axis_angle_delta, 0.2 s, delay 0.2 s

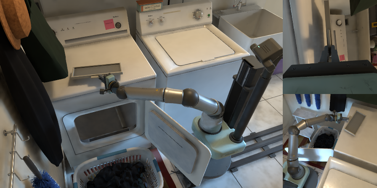R 698 -323 967, 39 -92 -11, -2 -13 99, 7. Base. Camera 805 782 1851, -23 -69 -69, -95 32 0

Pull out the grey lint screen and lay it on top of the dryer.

position: 0.0 -2.2 -2.4; rotation: -0.99 0.09 0.10 0.8; gripper: 0.0
base: 0.0 0.0 0.0
